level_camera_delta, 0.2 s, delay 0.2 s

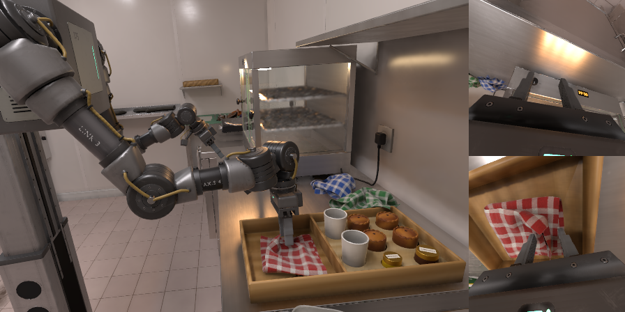R 104 420 631, 4 99 -14, -7 15 99, 44. L -85 339 1131, 52 84 14, -26 0 97, 50. Base. Camera 456, -2 30 95, 100 7 0

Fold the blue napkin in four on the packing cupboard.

R500500502502500500500 L500500500 B500500500
